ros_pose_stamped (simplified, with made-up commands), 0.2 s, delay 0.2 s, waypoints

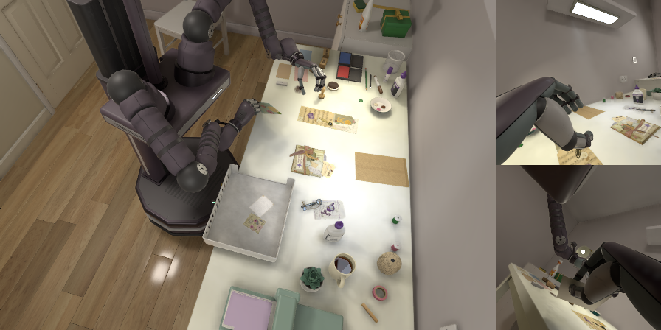R 297 251 82, 15 90 -41, 7 40 91, 0, tips 14 34 141, 15 44 142, 7 38 66, -9 36 58, -23 36 52. L 483 391 149, 53 -59 -60, -78 -6 -63, 50, tips 15 -10 139, 21 -75 141, 4 -75 141, -12 -75 136, -28 -77 121. Camera 786 -651 1131, -28 48 -83, 86 52 0
right_pose: {position: {x: 0.2965, y: 0.2506, z: 0.0819}, orientation: {x: 0.071, y: 0.835, z: 0.543, w: 0.045}}
right_gripper: {position: 0.0000}
right_thumb: {thumb_x: 0.0144, thumb_y: 0.0337, thumb_z: 0.1406}
right_index: {index_x: 0.0152, index_y: 0.0445, index_z: 0.1418}
right_middle: {middle_x: 0.0071, middle_y: 0.0376, middle_z: 0.0657}
right_ring: {ring_x: -0.0088, ring_y: 0.0361, ring_z: 0.0577}
right_little: {little_x: -0.0227, little_y: 0.0356, little_z: 0.0523}
left_pose: {position: {x: 0.4832, y: 0.3911, z: 0.1491}, orientation: {x: -0.575, y: 0.686, z: -0.445, w: 0.014}}
left_gripper: {position: 0.0499}
left_thumb: {thumb_x: 0.0152, thumb_y: -0.0098, thumb_z: 0.1393}
left_index: {index_x: 0.0210, index_y: -0.0746, index_z: 0.1405}
left_middle: {middle_x: 0.0041, middle_y: -0.0748, middle_z: 0.1406}
left_ring: {ring_x: -0.0124, ring_y: -0.0751, ring_z: 0.1361}
left_little: {little_x: -0.0276, little_y: -0.0771, little_z: 0.1211}

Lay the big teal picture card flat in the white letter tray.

right_pose: {position: {x: 0.3144, y: 0.2485, z: 0.0914}, orientation: {x: 0.071, y: 0.835, z: 0.543, w: 0.046}}
right_thumb: {thumb_x: 0.0160, thumb_y: 0.0493, thumb_z: 0.1358}
right_index: {index_x: 0.0180, index_y: 0.0290, index_z: 0.1343}
right_middle: {middle_x: 0.0070, middle_y: 0.0371, middle_z: 0.0661}
right_ring: {ring_x: -0.0088, ring_y: 0.0355, ring_z: 0.0580}
right_little: {little_x: -0.0227, little_y: 0.0345, little_z: 0.0538}
left_pose: {position: {x: 0.4830, y: 0.3909, z: 0.1487}, orientation: {x: -0.576, y: 0.686, z: -0.445, w: 0.014}}
left_thumb: {thumb_x: 0.0154, thumb_y: -0.0099, thumb_z: 0.1393}
left_index: {index_x: 0.0210, index_y: -0.0743, index_z: 0.1405}
left_middle: {middle_x: 0.0040, middle_y: -0.0748, middle_z: 0.1404}
left_ring: {ring_x: -0.0124, ring_y: -0.0750, ring_z: 0.1360}
left_little: {little_x: -0.0277, little_y: -0.0782, little_z: 0.1211}
